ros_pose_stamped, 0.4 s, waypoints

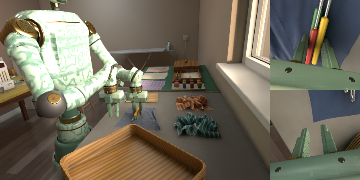R 328 -82 69, 0 0 -100, 100 -3 0, 24. L 413 47 21, 0 0 -100, -100 2 0, 25. Base. Camera 670 -792 454, -28 90 -33, 96 27 -8
right_pose: {position: {x: 0.3277, y: -0.0820, z: 0.0690}, orientation: {x: -0.717, y: -0.697, z: 0.001, w: 0.001}}
right_gripper: {position: 0.0237}
left_pose: {position: {x: 0.4130, y: 0.0468, z: 0.0212}, orientation: {x: 0.701, y: -0.713, z: -0.001, w: 0.001}}
left_gripper: {position: 0.0254}
base: {forward: 0.0000, left: 0.0000, turn_left: 0.000}

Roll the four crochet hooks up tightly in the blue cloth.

right_pose: {position: {x: 0.3277, y: -0.0821, z: 0.0689}, orientation: {x: -0.717, y: -0.697, z: 0.001, w: 0.001}}
left_pose: {position: {x: 0.4131, y: 0.0485, z: 0.0165}, orientation: {x: 0.699, y: -0.715, z: -0.002, w: 0.002}}
left_gripper: {position: 0.0240}
base: {forward: 0.0000, left: -0.0001, turn_left: 0.000}
